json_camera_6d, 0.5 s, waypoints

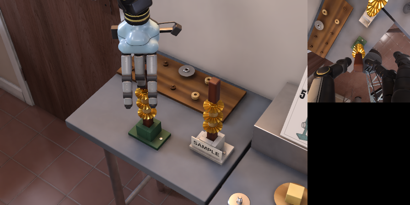R -28 -76 1227, 6 68 73, -4 73 -68, 38, tips 0 -33 176, 30 104 171, 0 28 178, -30 106 171. Camera 1952, -6 -69 -73
{"arm": {"position": [-0.028, -0.076, 1.227], "rotation": [0.997, -0.011, -0.070, -0.040, 0.730, -0.683], "gripper": 0.038, "thumb": [0.000, -0.033, 0.176], "index": [0.030, 0.104, 0.171], "middle": [0.000, 0.028, 0.178], "ring": [-0.030, 0.106, 0.171]}}

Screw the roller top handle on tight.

{"arm": {"position": [-0.027, -0.076, 1.226], "rotation": [0.679, -0.565, 0.468, 0.731, 0.469, -0.495], "gripper": 0.042, "thumb": [0.000, -0.034, 0.176], "index": [0.030, 0.124, 0.158], "middle": [0.000, 0.031, 0.178], "ring": [-0.030, 0.123, 0.158]}}
